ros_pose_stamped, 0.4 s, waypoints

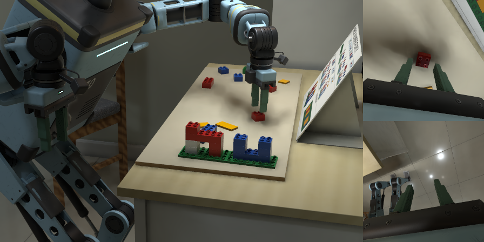R 293 -455 971, -1 0 -100, 0 -100 0, 46. L 523 276 839, 0 0 -100, 66 -75 0, 46. Base. Camera 956 -1356 1436, -36 86 -36, 92 39 0
right_pose: {position: {x: 0.2928, y: -0.4547, z: 0.9706}, orientation: {x: -1.000, y: 0.000, z: 0.004, w: 0.002}}
right_gripper: {position: 0.0463}
left_pose: {position: {x: 0.5227, y: 0.2760, z: 0.8390}, orientation: {x: -0.935, y: -0.355, z: 0.002, w: 0.000}}
left_gripper: {position: 0.0464}
base: {forward: 0.0000, left: 0.0000, turn_left: 0.000}

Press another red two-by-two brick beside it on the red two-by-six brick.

left_pose: {position: {x: 0.5222, y: 0.2771, z: 0.8144}, orientation: {x: -0.936, y: -0.351, z: 0.002, w: 0.000}}
base: {forward: -0.0001, left: -0.0002, turn_left: 0.000}
